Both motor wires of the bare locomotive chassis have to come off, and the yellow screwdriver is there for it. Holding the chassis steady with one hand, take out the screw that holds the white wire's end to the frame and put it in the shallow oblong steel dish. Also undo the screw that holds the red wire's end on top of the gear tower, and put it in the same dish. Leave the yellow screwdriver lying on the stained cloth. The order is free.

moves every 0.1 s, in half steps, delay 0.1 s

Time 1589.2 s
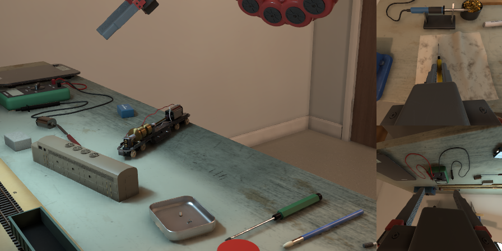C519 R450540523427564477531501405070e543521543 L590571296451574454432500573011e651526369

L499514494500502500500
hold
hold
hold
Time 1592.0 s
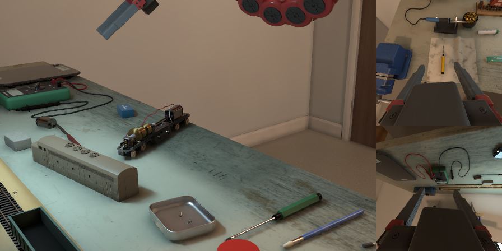C519 R450540523427564477531501405070e543521543 L600547301458579454427500568071e659512367

hold
hold
hold
hold
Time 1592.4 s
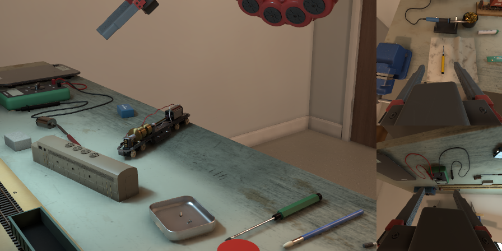C519 R450540523427564477531501405070e543521543 L600548302458579455427500568071e659512367

hold
hold
hold
hold
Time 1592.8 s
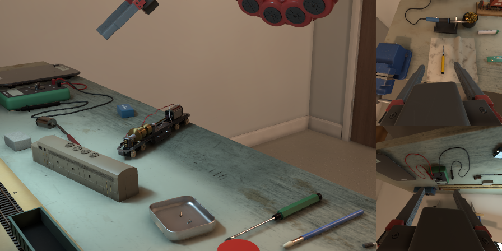C519 R450540523427564477531501405070e543521543 L600548302458579455427500568071e659512367

done
